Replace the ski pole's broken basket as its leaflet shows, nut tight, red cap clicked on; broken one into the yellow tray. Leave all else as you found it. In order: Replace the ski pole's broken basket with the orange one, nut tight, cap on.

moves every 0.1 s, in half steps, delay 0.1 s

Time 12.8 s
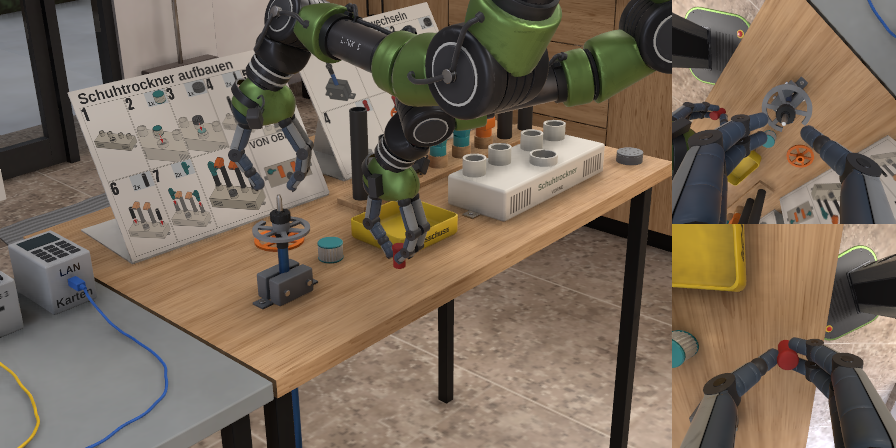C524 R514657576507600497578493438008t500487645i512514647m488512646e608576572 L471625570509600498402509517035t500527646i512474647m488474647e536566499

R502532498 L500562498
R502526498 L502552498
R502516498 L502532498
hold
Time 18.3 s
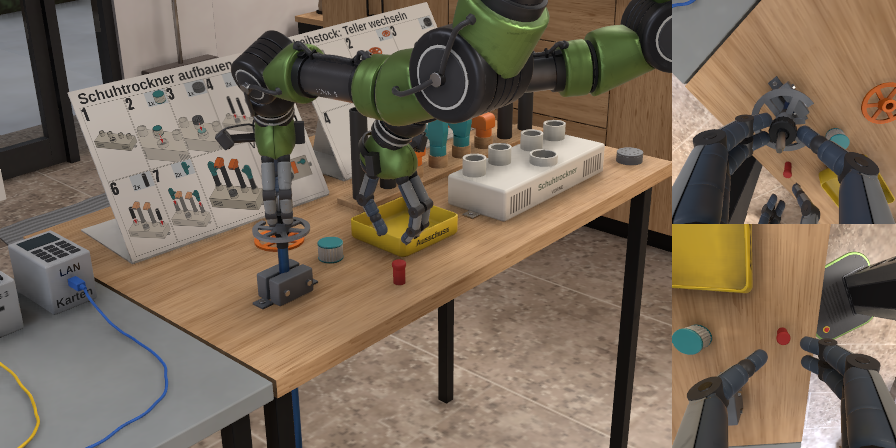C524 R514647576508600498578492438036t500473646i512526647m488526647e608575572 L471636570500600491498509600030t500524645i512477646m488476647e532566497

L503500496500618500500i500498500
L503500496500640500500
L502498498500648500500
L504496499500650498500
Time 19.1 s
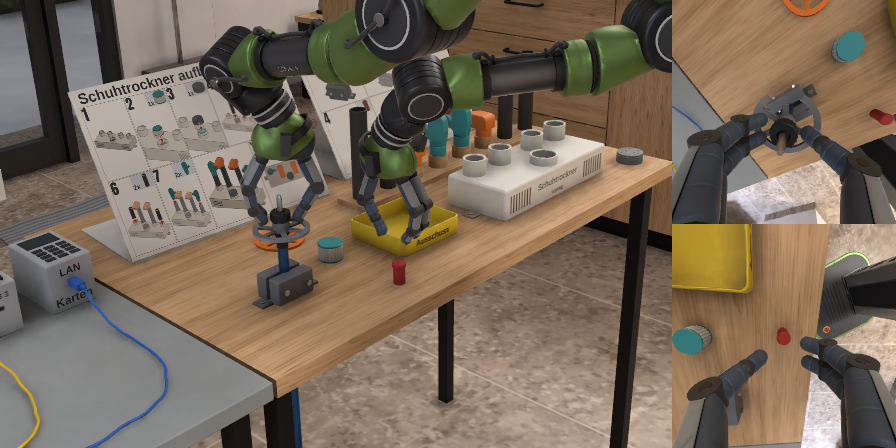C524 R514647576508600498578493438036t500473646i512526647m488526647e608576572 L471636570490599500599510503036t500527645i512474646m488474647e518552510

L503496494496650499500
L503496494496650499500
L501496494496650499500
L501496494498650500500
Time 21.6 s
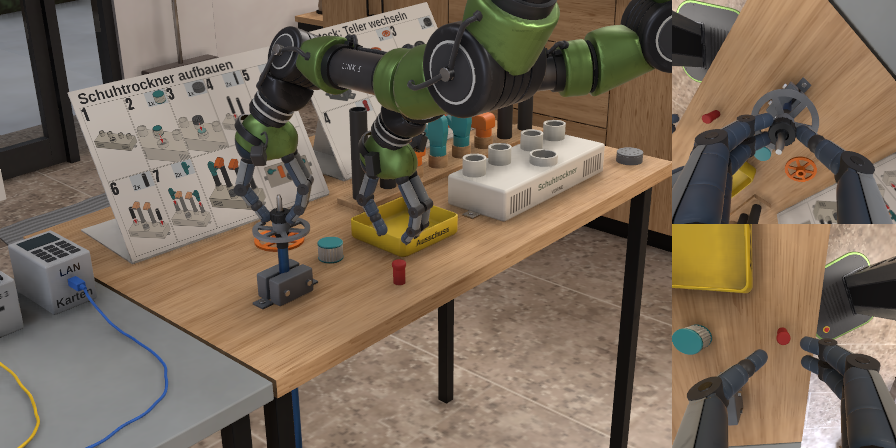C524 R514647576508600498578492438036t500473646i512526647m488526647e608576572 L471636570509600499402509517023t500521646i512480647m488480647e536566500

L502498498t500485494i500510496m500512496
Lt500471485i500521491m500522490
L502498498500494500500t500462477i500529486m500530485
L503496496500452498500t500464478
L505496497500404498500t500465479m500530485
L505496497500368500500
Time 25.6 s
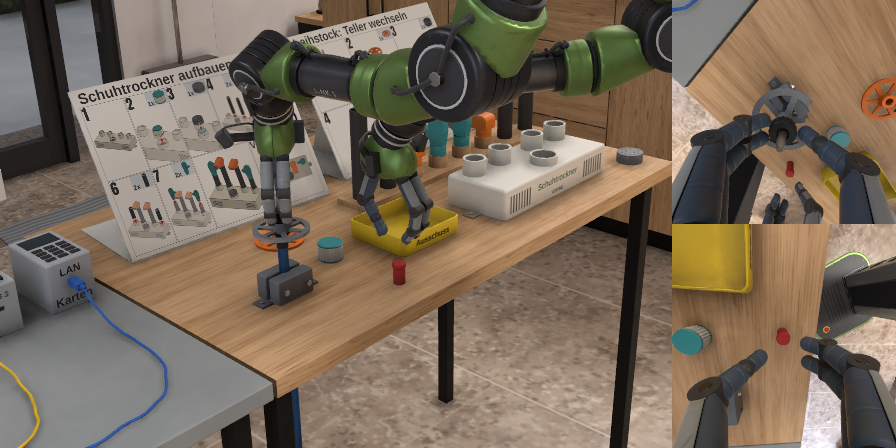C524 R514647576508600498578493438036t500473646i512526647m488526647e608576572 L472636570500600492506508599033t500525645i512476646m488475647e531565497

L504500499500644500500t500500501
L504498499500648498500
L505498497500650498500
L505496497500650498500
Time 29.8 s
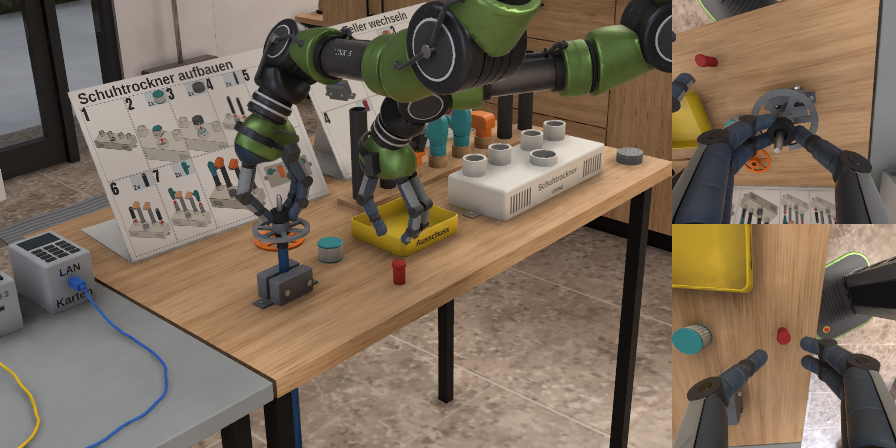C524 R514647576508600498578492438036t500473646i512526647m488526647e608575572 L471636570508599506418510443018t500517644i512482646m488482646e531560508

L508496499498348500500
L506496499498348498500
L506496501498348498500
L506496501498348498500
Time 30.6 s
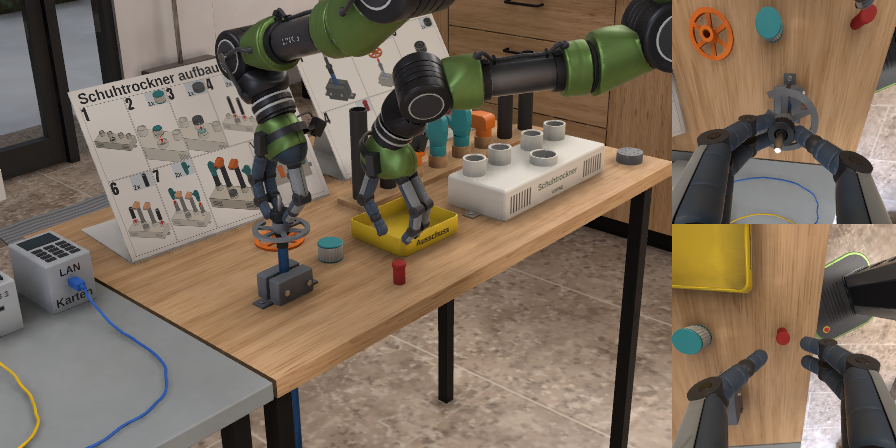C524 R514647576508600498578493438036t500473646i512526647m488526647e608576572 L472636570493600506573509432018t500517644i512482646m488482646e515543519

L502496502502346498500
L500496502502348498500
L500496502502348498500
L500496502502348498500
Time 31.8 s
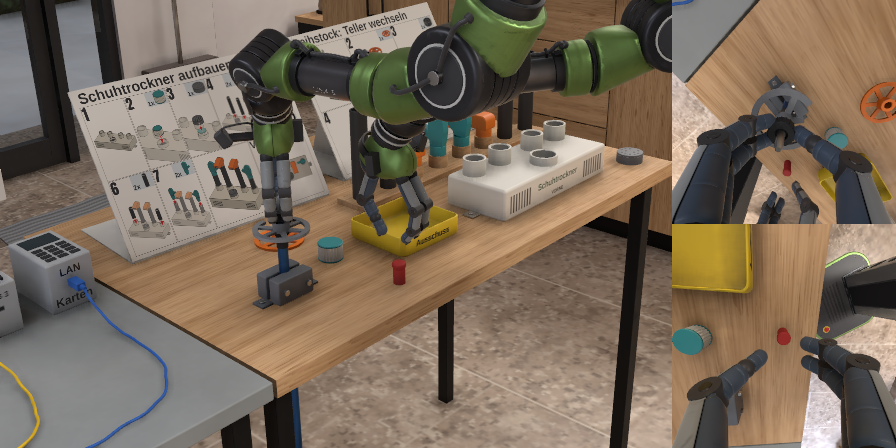C524 R514647576508600498578492438036t500473646i512526647m488526647e608576572 L471635571502600491496509600018t500517644i512482646m488483646e531565497

hold
Lt500473486i500522490m500523490
L503496496500502502500t500490496i500508497m500508497
Lt500501500i500499500m500499500
L503498496500504500500t500502500i500498500m500498500
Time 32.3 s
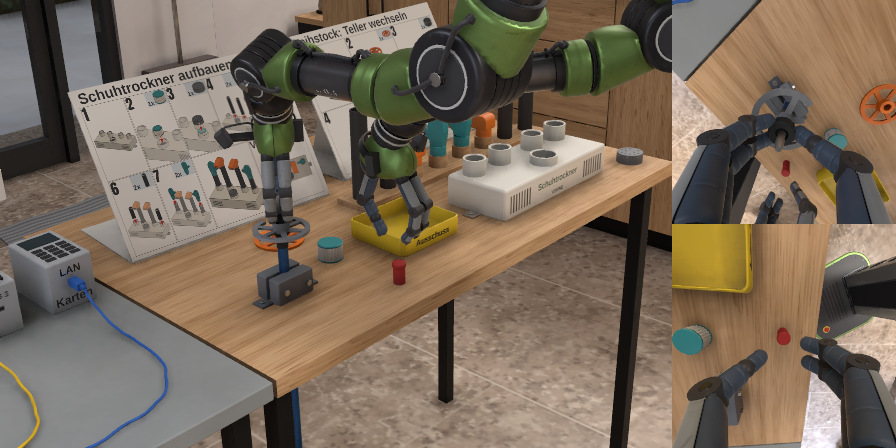C524 R514647576508600498578492438036t500473646i512526647m488526647e608575572 L471635571501600491496509600020t500519644i512481646m488482646e532566497

L502498498500504500500t500502500i500497500m500497500
L502498498500512500500t500503500i500496500m500496500
L503498496500552500500t500505500i500495500m500494500
L503498496500598500500t500506500
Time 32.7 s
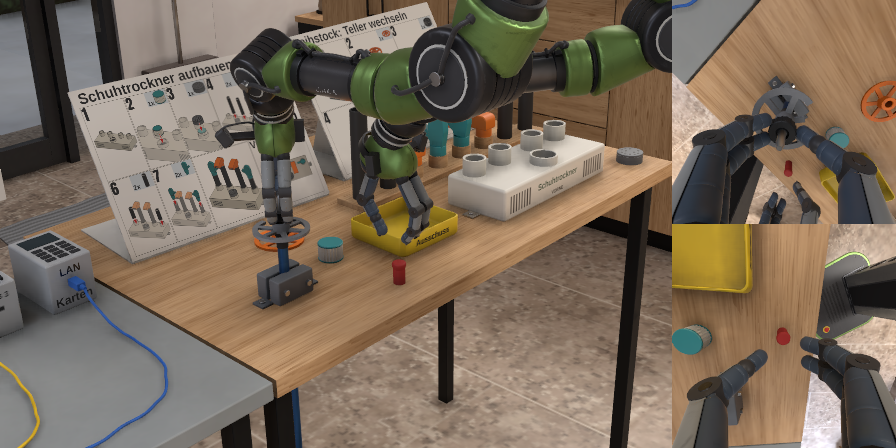C524 R514647576508600498578493438036t500473646i512526647m488526647e608575572 L472635571500600491501509600027t500522645i512478646m488478646e532565497

L502498498502632500500t500504500
L504498499502646498500
L504498499500650498500
L504498499500650498500
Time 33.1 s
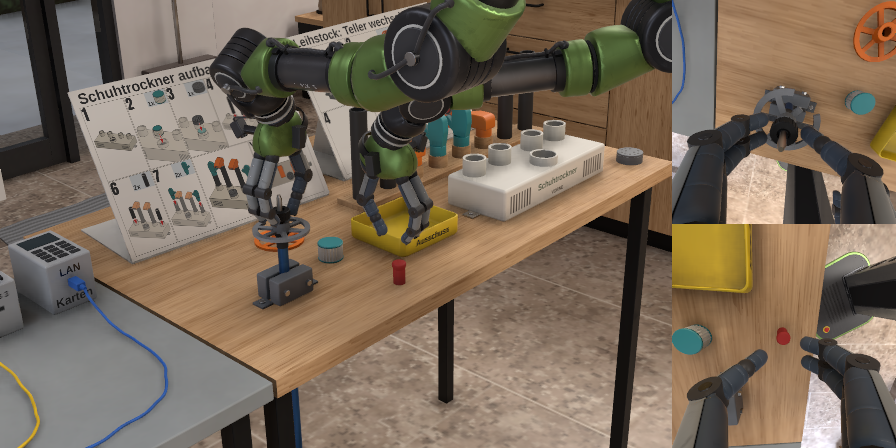C524 R514647576508600498578493438036t500473646i512526647m488526647e608576572 L471635570493600494569509572035t500527645i512475646m488474646e525561501

L506496497500650498500
L505496497500650498500
L505496495498650498500
L503496494498650500500
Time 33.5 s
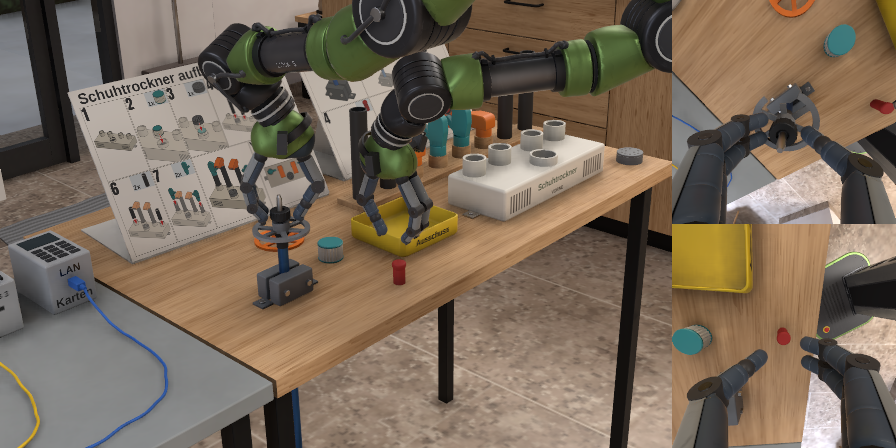C524 R514647576508600498578493438036t500473646i512526647m488526647e608576572 L471636570491600502599509492036t500527645i512475646m488474646e517551511

L503496494498650500500
L501496494498650500500
L501496494498650500500
L501498494498650502500
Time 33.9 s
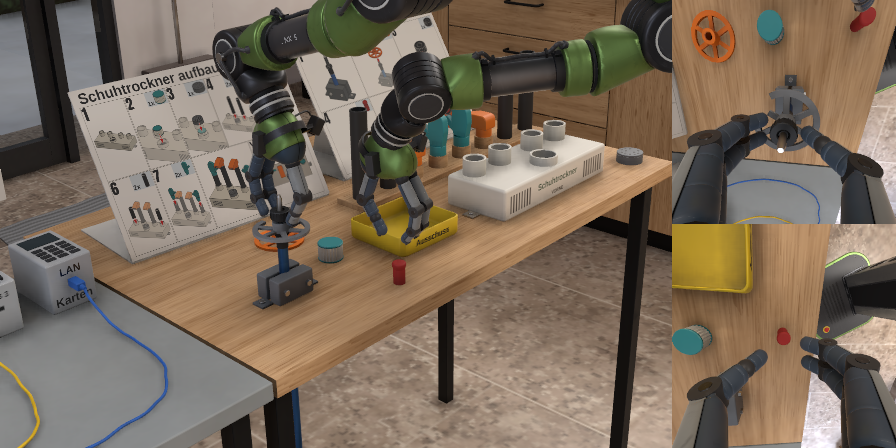C524 R514647576508600498578492438036t500473646i512526647m488526647e608575572 L471635570496600509556509418036t500527645i512475646m488474646e516543519

L501498496500650502500
L499498496499650504500
L498498498499650504500
L498498498499650504500
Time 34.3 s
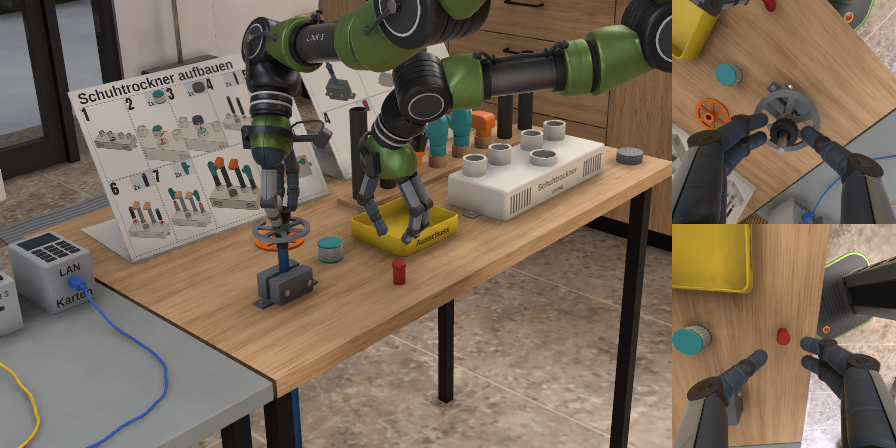C524 R514647576508600498578492438036t500473646i512526647m488526647e608575572 L471635570504599509472510405036t500527645i512475646m488474646e523551517

L498498500499650504500
L498498500501650504500
L498498500502652502500
L498498500502642502500
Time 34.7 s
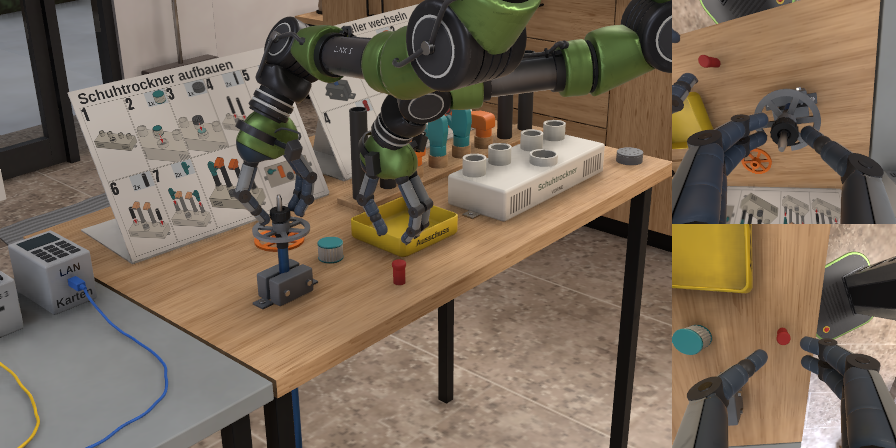C524 R514647576508600498578492438036t500473646i512526647m488526647e608576572 L471635570510599503408510462036t500527645i512475646m488474646e532560508

L498498500503602505500
hold
hold
hold
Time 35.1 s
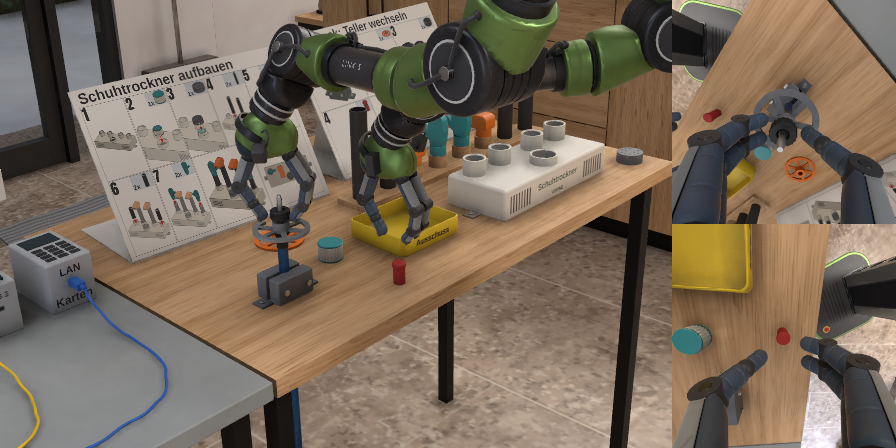C524 R514647576508600498578492438036t500473646i512526647m488526647e608576572 L471635570509600498402509516036t500527645i512475646m488474646e536565500

hold
L500498498500500500500
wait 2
Lt500496500i500504500m500505500
L502498498500498500500
hold
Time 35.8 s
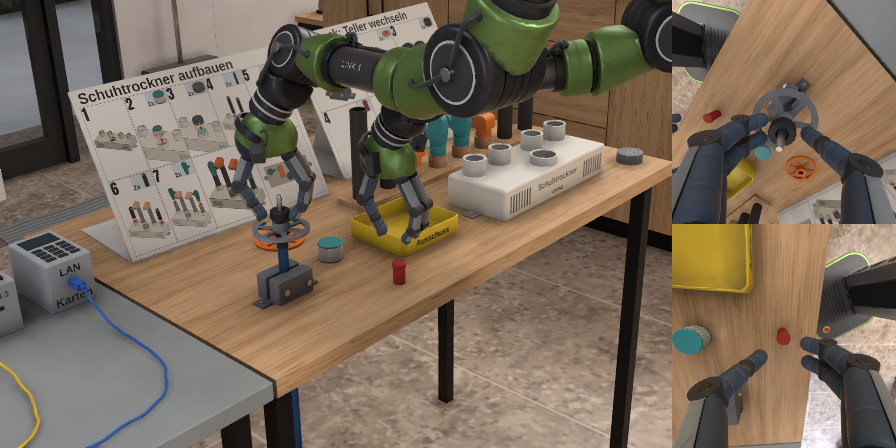C524 R514647576508600498578492438036t500473646i512526647m488526647e608576572 L471635570509600499402509517034t500526645i512475646m488475646e536566500

L502498498500500500500t500497500i500504500m500505500
L502498498500502500500t500497500i500504500m500505500
Lt500497500i500504500m500505500
Lt500497501i500504501m500501500
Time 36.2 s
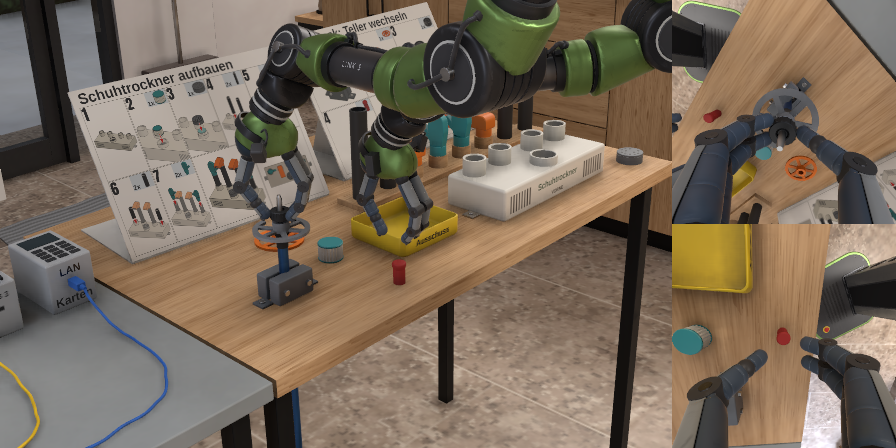C524 R514647576508600498578492438036t500473646i512526647m488526647e608576572 L471635570509600499402509517024t500522645i512481646m488481647e536566500

Lt500501500i500499500
Lt500487495i500510496m500512496
L500500498500492500500t500474487i500520491m500522491
L503500496500450500500t500469483i500524489m500526488
L503498496500402500500t500471485
L503498496500368500500t500476489i500519492m500522490
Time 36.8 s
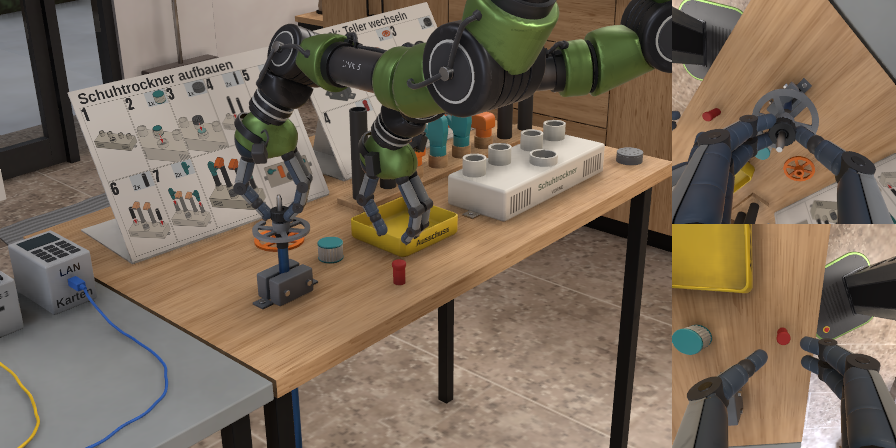C524 R514647576508600498578492438036t500473646i512526647m488526647e608576572 L471635570509600499401509509018t500519644i512484645m488483646e535565501

L505496497500354500500t500473487i500521491m500525489
L505496497498350502500t500470484i500524489m500527487
L505498497498348502500t500467481i500527487m500530485
L505498497498348500500
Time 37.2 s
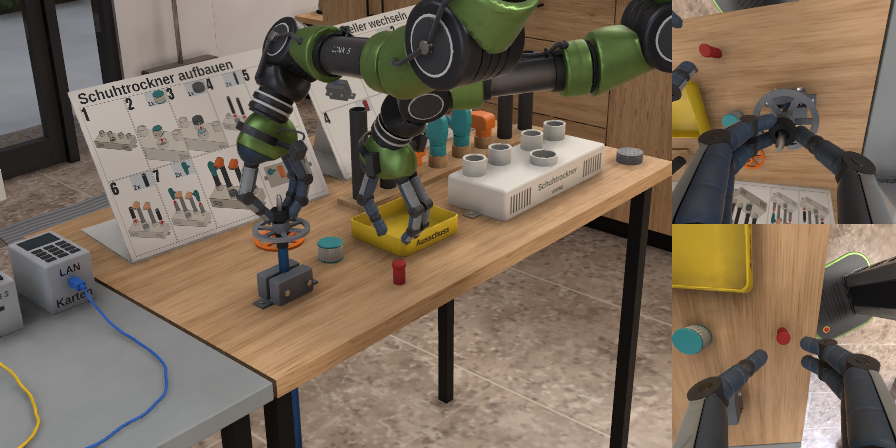C524 R514647576508600498578493438036t500473646i512526647m488526647e608576572 L471635570507599507425510435018t500519644i512484645m488483646e530559509

L505496497498348500500
L504496499498348498500
L504496499498348498500
L504496499498348498500
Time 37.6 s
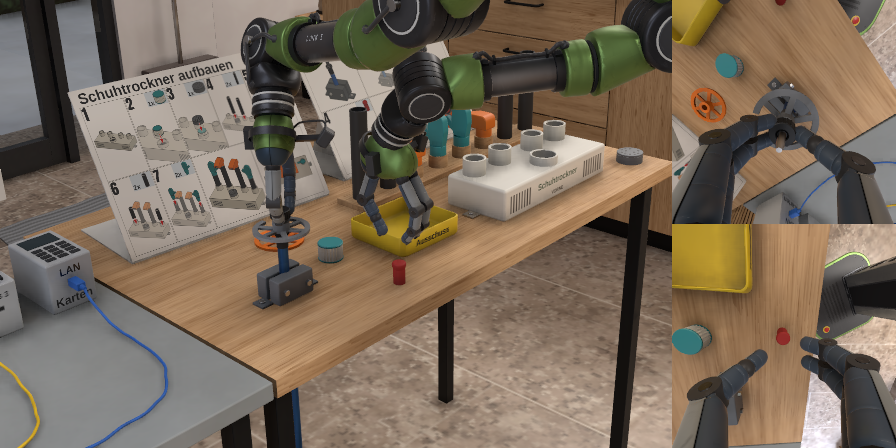C524 R514647576508600498578493438036t500473646i512526647m488526647e608576572 L471635570499600510504510401018t500518643i512484645m488483646e522549518

L504496499500348498500
L504496501500348498500
L504498501500348498500
L502498500500346498500
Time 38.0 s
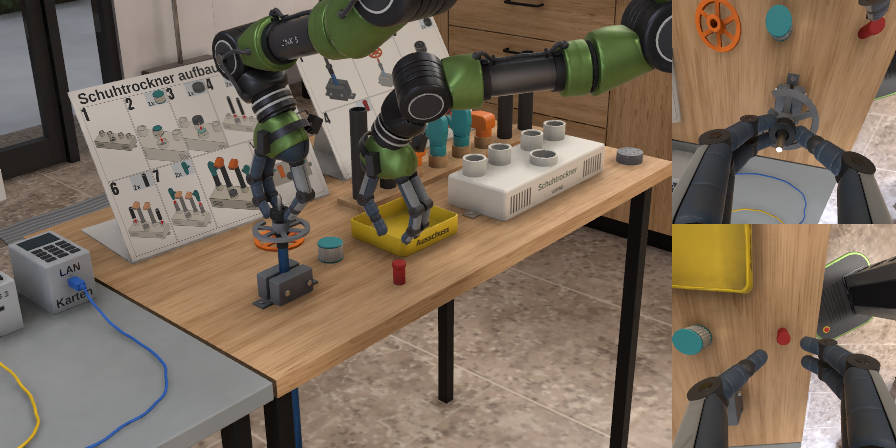C524 R514647576508600498578492438036t500473646i512526647m488526647e608576572 L472635570492600505580510441018t500518643i512484645m488483646e516545518

L502498500502346498500
L502496500502346498500
L502496500504348499500
L500496500504348499500
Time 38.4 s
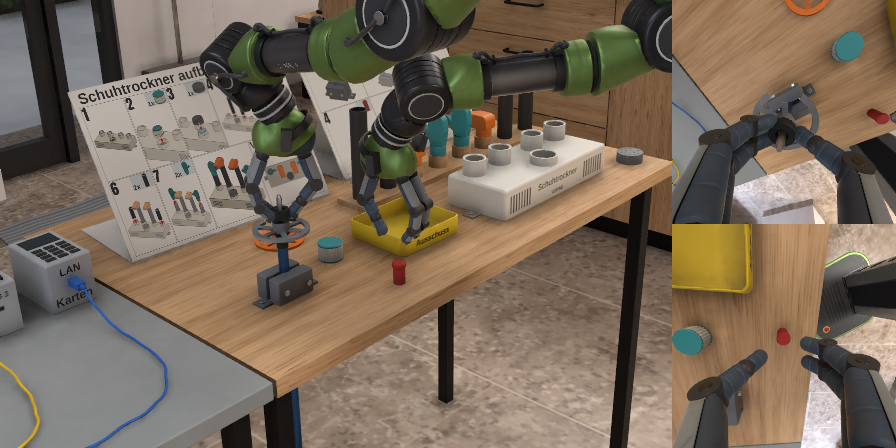C524 R514647576508600498578492438036t500473646i512526647m488526647e608576572 L472635570491599496596510526018t500518643i512484645m488483646e519553509

L500496500504348501500
L500496498502348500500
L500494498504348501500
L500496498504352501500
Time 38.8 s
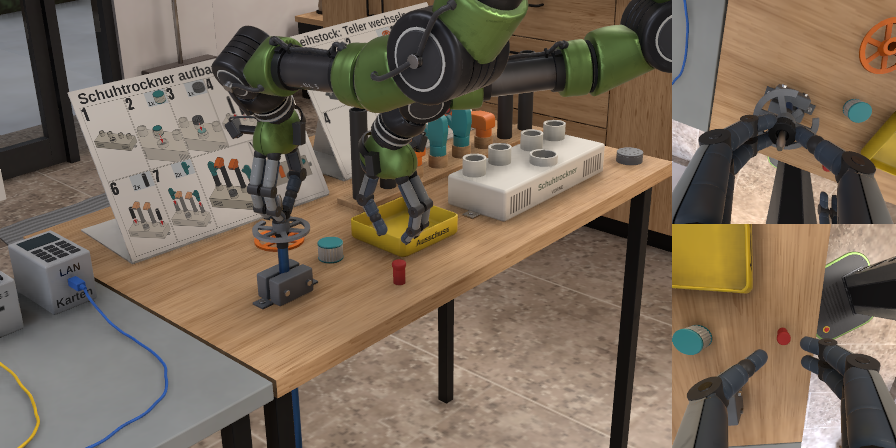C524 R514647576508600498578492438036t500473646i512526647m488526647e608576572 L471635570497599490540510591018t500518643i512484645m488483646e527562500

L500496498504360503500
L500496500504396503500
hold
L502498498502478502500
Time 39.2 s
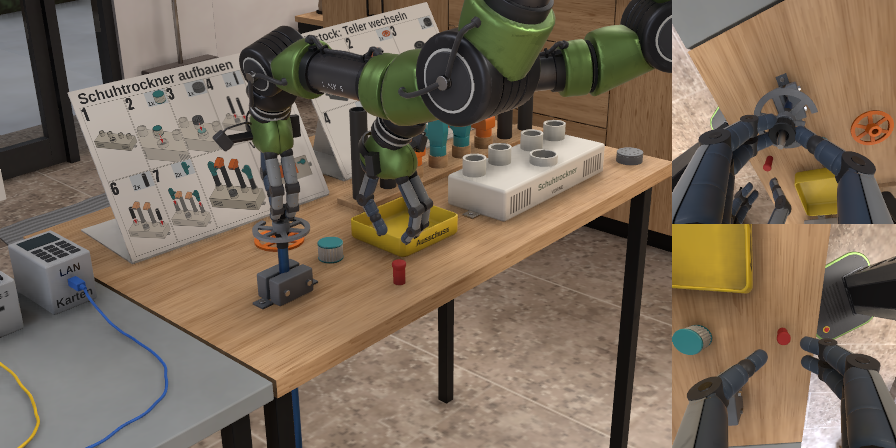C524 R514647576508600498578492438036t500473646i512526647m488526647e608576572 L471634570505600491461510592018t500518643i512484645m488483646e534567496

L502498498t500471485i500524489m500528486
Lt500476489i500519492m500523489
Lt500477490m500523490
L502492498
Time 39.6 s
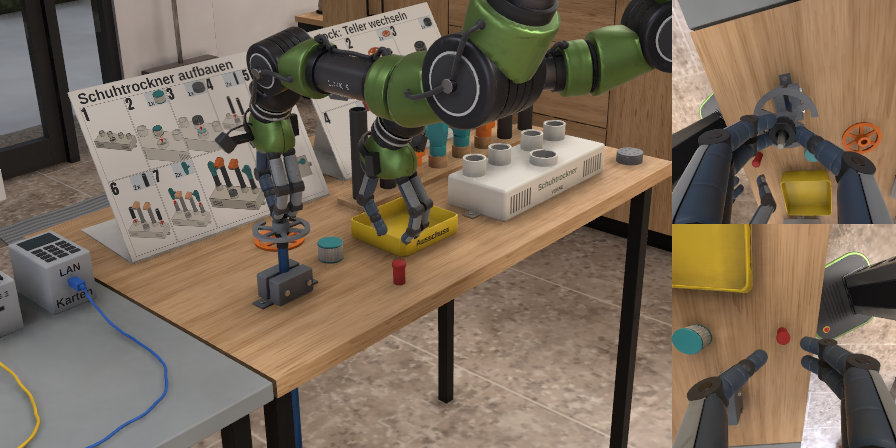C524 R514647576508600498578492438036t500473646i512526647m488526647e608576572 L471634570505600493453509588018t500518643i512484645m488483646e535567495

R502500498500500502500 L502474498
L502456498
L502442498
R502490498 L501430496
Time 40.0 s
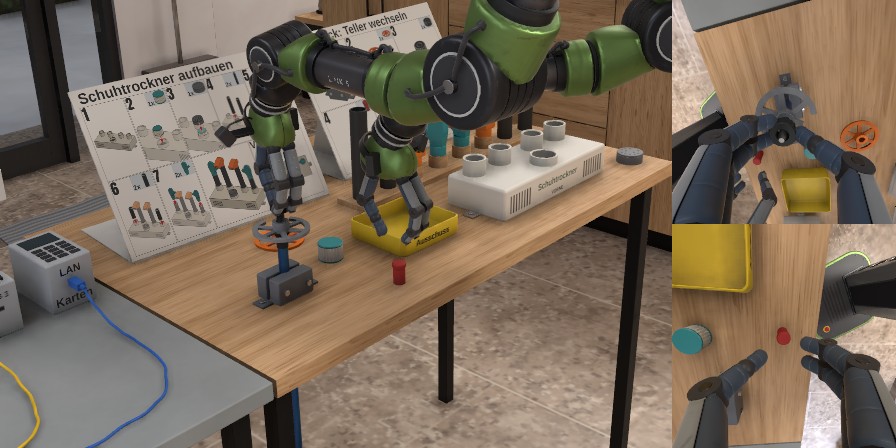C524 R514647576508600498578493438036t500473646i512526647m488526647e609575572 L471631570504600493453509588018t500519644i512484645m488483646e535567495

R502468498 L495414493500502500500
R500438498500502500500 L486402486
R490406497 L473394472500506500500t500475489i500520492m500524489
R476388495500506500500 L456400454500506500500t500472486i500522490m500527487
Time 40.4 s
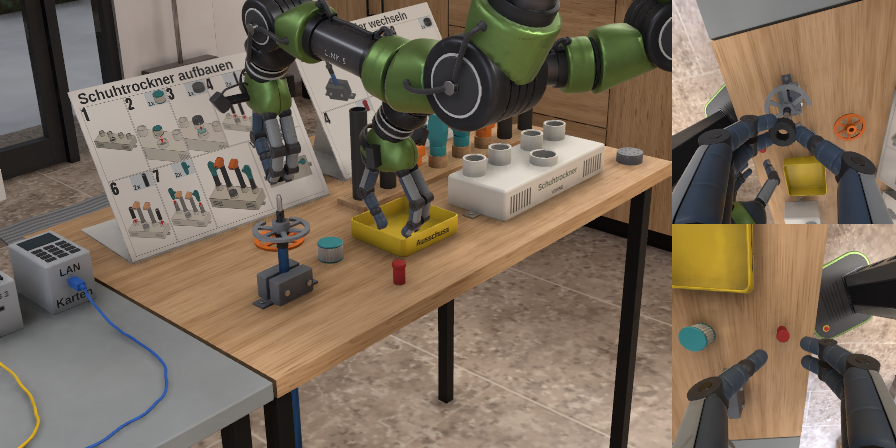C524 R514643576507600498578493438036t500473646i512526647m488526647e609575572 L470617570504600493453508588018t500519644i512484645m488483646e535567495

R451384491500508500500 L438418435498508500500t500468483i500525488m500529485
R425396490500510502500 L422444423498508498500t500467482i500527487m500530484
R399422486500512502500 L413470414498510498500t500468483i500526488m500530485
R381452484500514502500 L409494411500510500500t500473487i500521491m500526488
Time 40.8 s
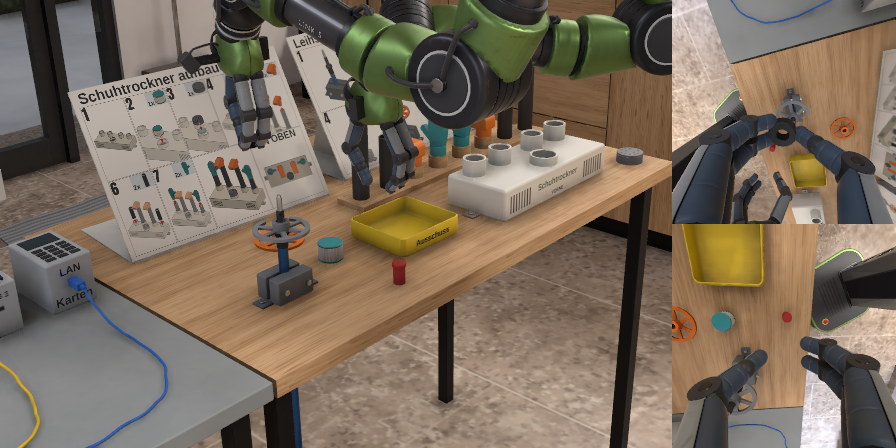C524 R507624575506600497576494435036t500473646i512526647m488526647e602576572 L461603560504600492457508590018t500519644i512484645m488483646e530566494

R371478483500514502500 L411518411500510500500t500477490i500518493m500523490
R369498482499514504500 L420540419500508500500
R377518485499512504500 L436566433500506500500i500518492
R397536488499510504500 L456576452500504502500
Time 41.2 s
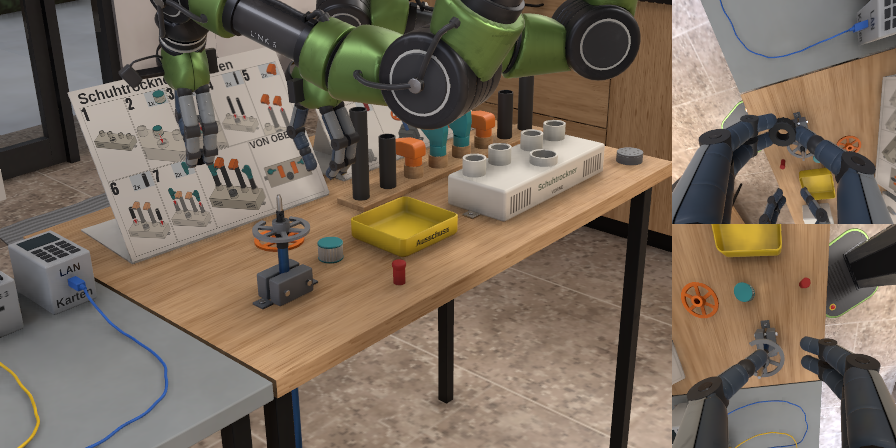C524 R485619572505600497570494429036t500473646i512526647m488526647e580576570 L445605545504600492463509592018t500519644i512484646m488483646e523564489

R435552491 L475572472t500475488i500520491m500524489
R470560496500504502500 L490554486t500472486i500523490m500527487
R494564499 L499530496t500471485i500523489
R502562500 Lt500477490i500519492m500523490
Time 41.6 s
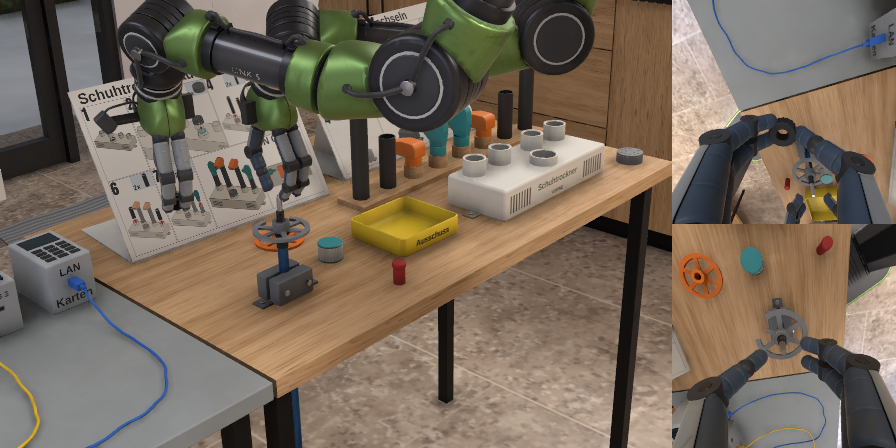C524 R471627570504600496567494426036t500473646i512526647m488526647e567573568 L439617539504600492464509593018t500519644i512484646m488483646e521564487

R504558501 Li500518492
R502548500
R500530500 L502500500
hold
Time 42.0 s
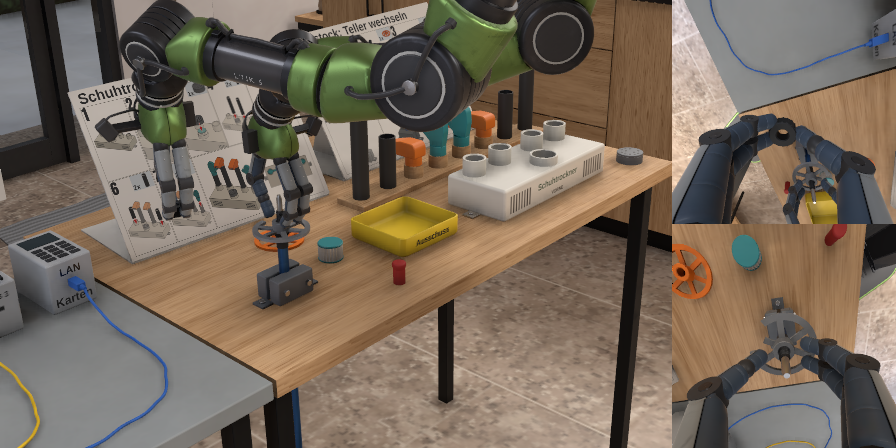C524 R471637570504600496567495426036t500473646i512526647m488526647e567573568 L439619539503600492464509593018t500519644i512484646m488483646e521564487

hold
R504498499
hold
hold
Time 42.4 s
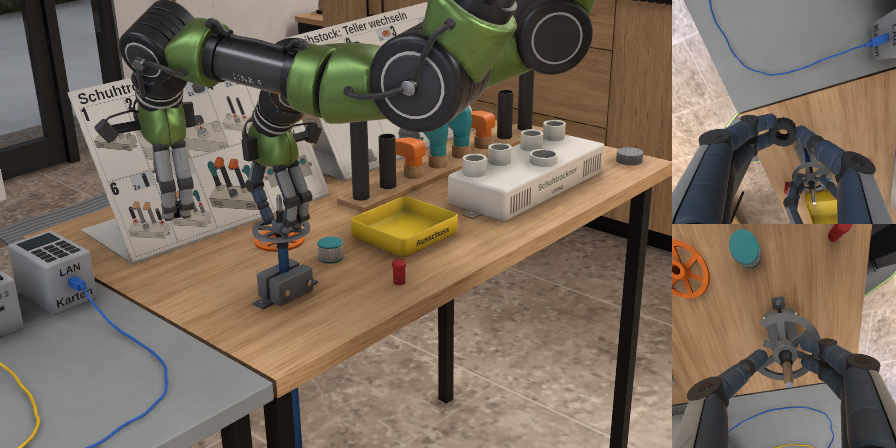C524 R471639570503600496566495425036t500473646i512526647m488526647e567573568 L439619539503600492464509593018t500519644i512484646m488483646e521564487

hold
hold
L502498500
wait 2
R502498500t500506500i500495500m500495500
R502498502500498500500
Rt500506500i500495500m500495500
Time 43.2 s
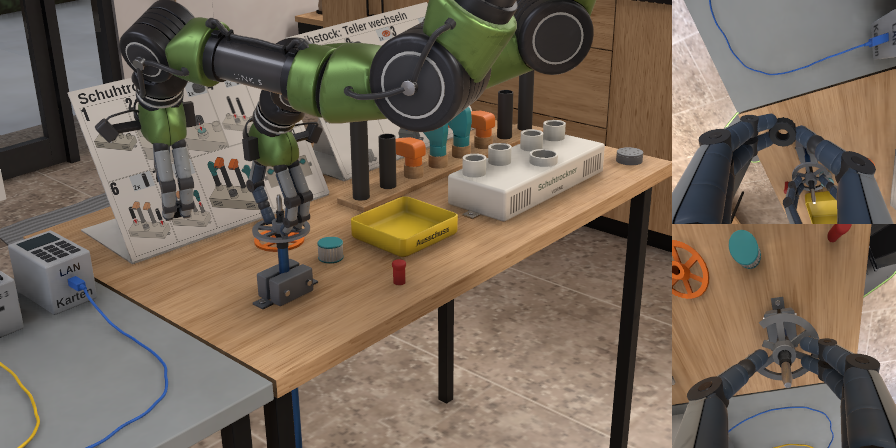C524 R471639570503600496567495426034t500474646i512525647m488525647e567573568 L439619539503600492464509593018t500519644i512484646m488483646e521564487

R502500500500500500500t500506500i500495500m500495500
Rt500506500i500495500m500495500
Rt500506500i500495500m500495500
Rt500501500i500499500m500495500
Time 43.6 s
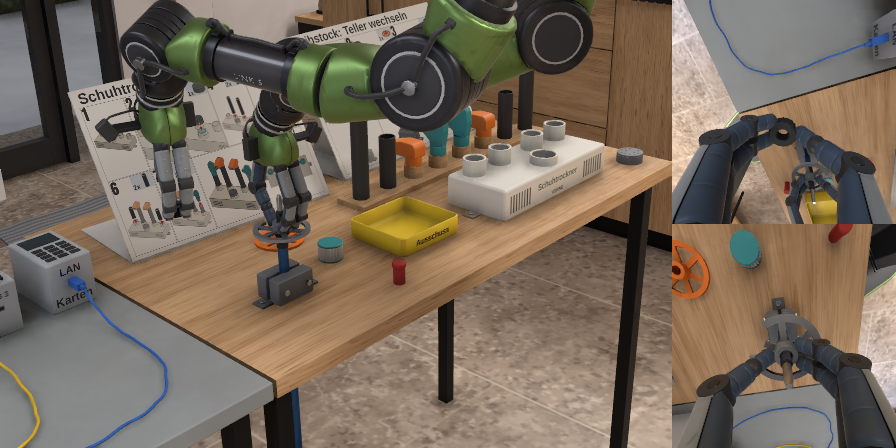C524 R471639570504600496567495426020t500482646i512519647m488519647e567573568 L439619539503600492464509593018t500519644i512484646m488483646e521564487

Rt500505498i500497499m500497499
Rt500512495i500492497m500493497
R502496500t500517492i500488495m500489495
R502478500t500517492i500488495m500488495
R502456498i500488496
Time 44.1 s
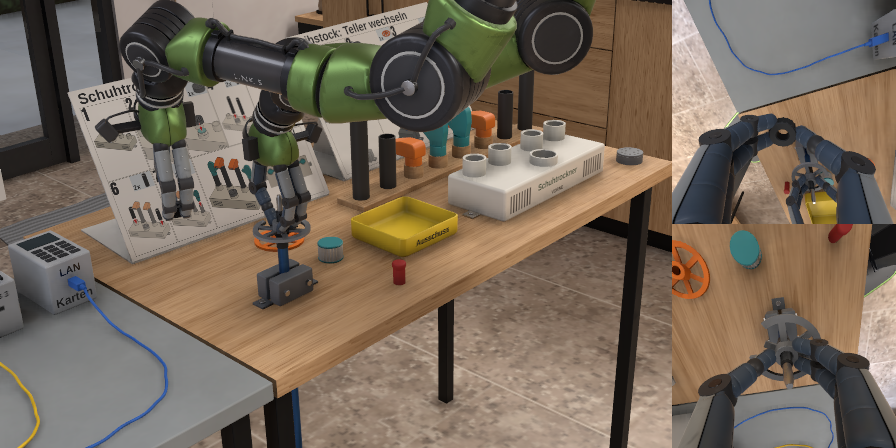C524 R471639571504600496567495426016t500484645i512517646m488518646e567573568 L439619539503600492464509593018t500519644i512484646m488483646e521564487

R502436498
R502424498m500487496
R506414503t500516494
R513414510500502500500
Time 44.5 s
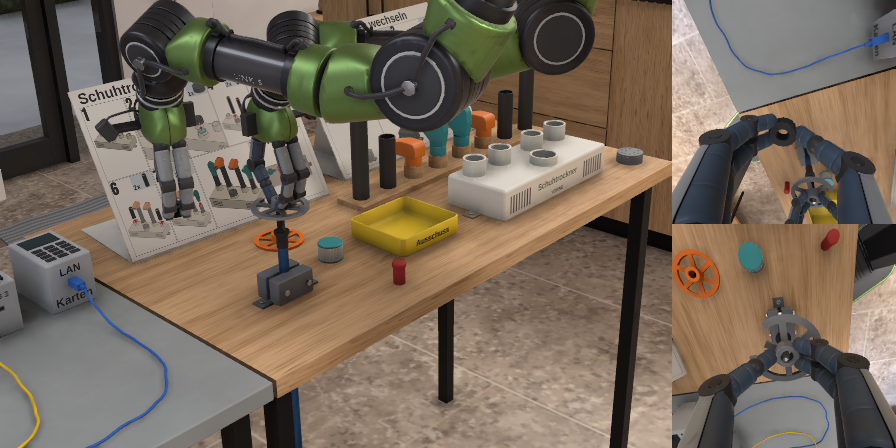C524 R471628570503600496567495426016t500484645i512518646m488518647e567573568 L439619539503600492464509593018t500519644i512484646m488483646e521564487

R538430535500504500500 L502498500
R565454559500506500500
R588478579500506500500
R595494588500506500500
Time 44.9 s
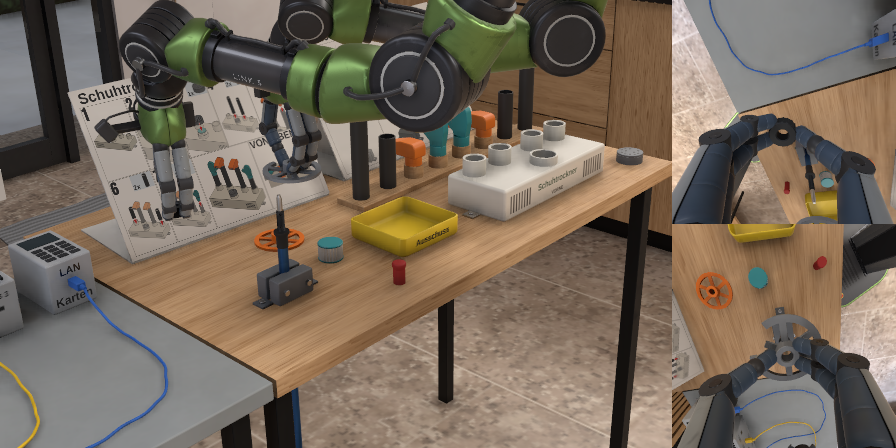C524 R478617577503600496565495424016t500485645i512518646m488518647e572574570 L439619539503600492464509593018t500519644i512484646m488483646e521564487

R599508590500508500500
R597518588
R593530585500508498500
R590542583502506498500
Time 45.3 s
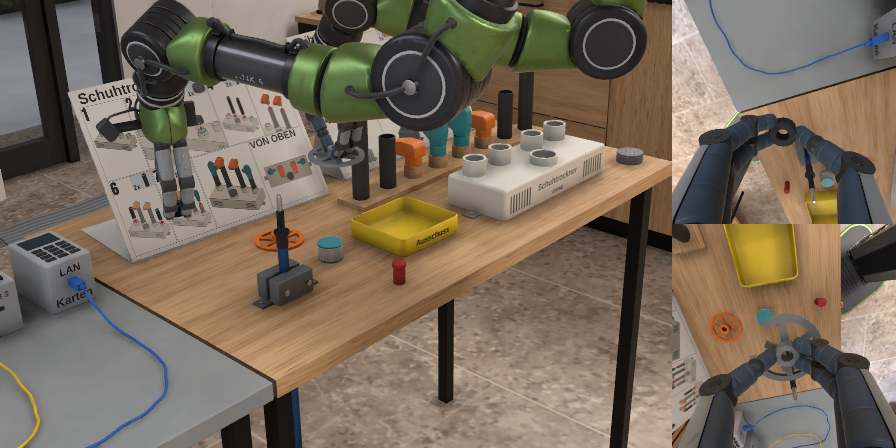C524 R494619593502600495562495422016t500485645i512518646m488518647e587577572 L439619539503600492464509593018t500519644i512484646m488483646e521564487

R585558576502506498500
R581572572502506500500
R576584567500506500500
R570590562502506500500
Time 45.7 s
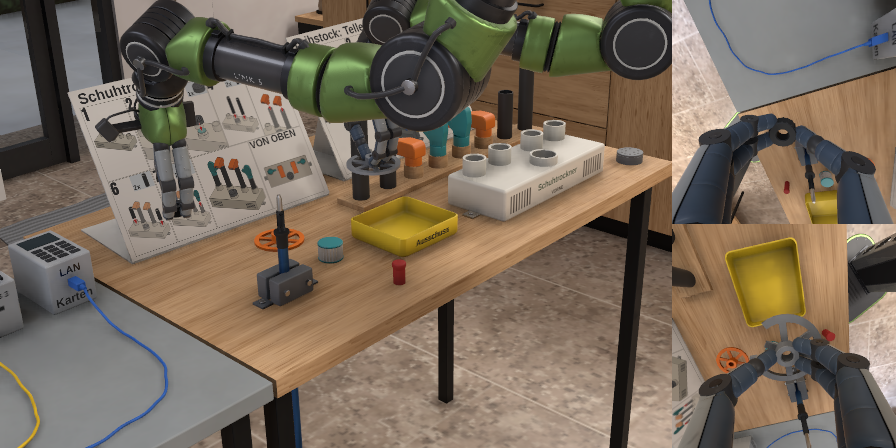C524 R508629606503600495559494419016t500485645i512518646m488518647e599577569 L439619539503600492464509593018t500519644i512484646m488483646e521564487

R558598550
R545600538502504500500
R529588524
R516568512
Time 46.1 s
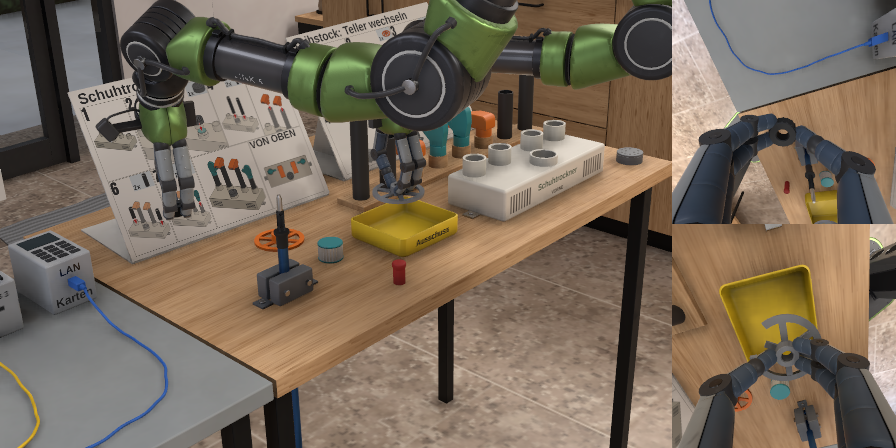C524 R517646615503600495557494418016t500485645i512518646m488518647e603576566 L439619539503600492464509593018t500519644i512484646m488483646e521564487

R506540503
Rt500514494i500487495m500486494
hold
R502498498
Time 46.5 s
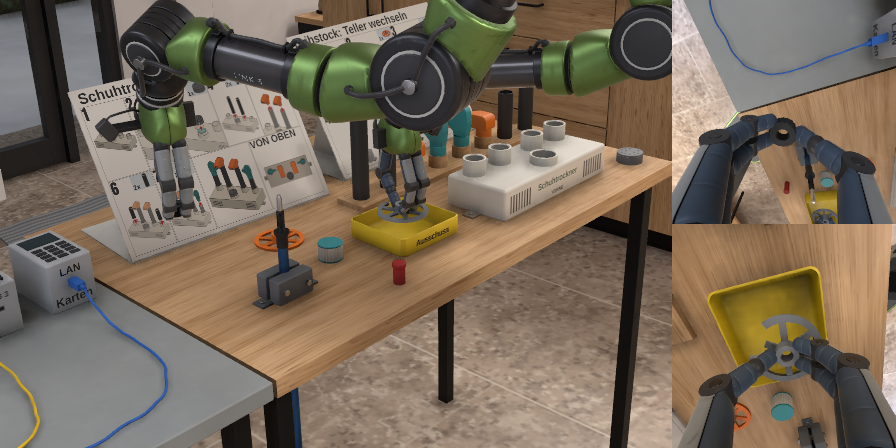C524 R518653616503600496556495418016t500484645i512518646m488518646e602576566 L439619539503600492464509593018t500519644i512484646m488483646e520564487

hold
hold
R503514506498500500500
R503532510
R503546508
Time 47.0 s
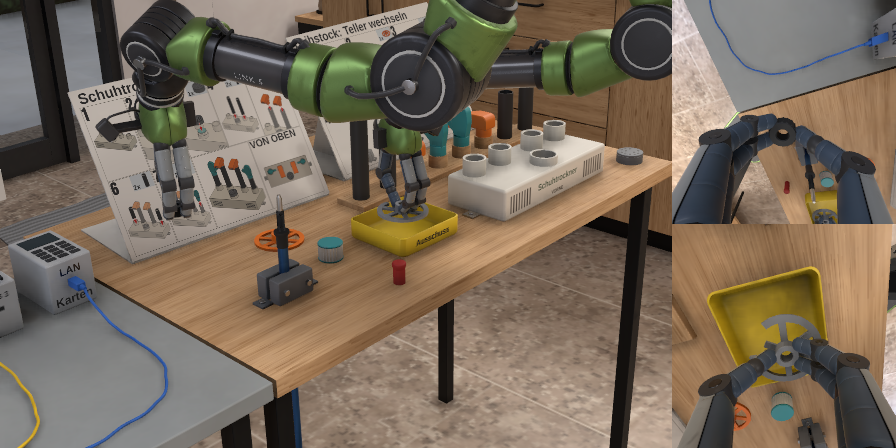C524 R519653616503600496556495418016t500484645i512517646m488517646e602576566 L439619539503600492464509593018t500519644i512484646m488483646e521564487

R501548504498500500500
R502542500
R502534500
R502520498
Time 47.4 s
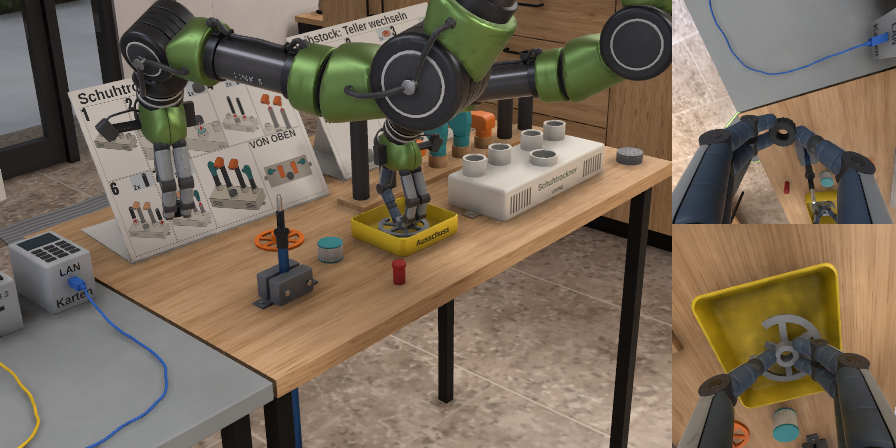C524 R519662617504600494556493418016t500484645i512517646m488517646e599577568 L439619539503600492464509593018t500519644i512484646m488483646e521564487

hold
R502502498
hold
hold
